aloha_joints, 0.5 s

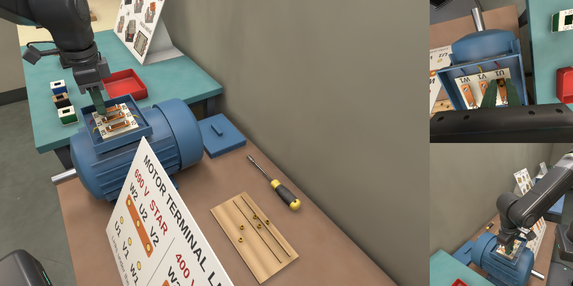R joints -43 33 91 0 55 65, 443 271 257, 0 0 -100, 37 93 1, 16. Torso joints 496. Base. Camera 270 -278 629, 52 49 -70, 69 -72 1
[-0.753, 0.577, 1.590, 0.002, 0.968, 1.127, 0.15, 0.496, 0.000, 0.000, 0.000]

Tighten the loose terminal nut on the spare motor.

[-0.751, 0.580, 1.585, 0.007, 0.977, -0.048, 0.15, 0.496, 0.000, 0.000, 0.000]
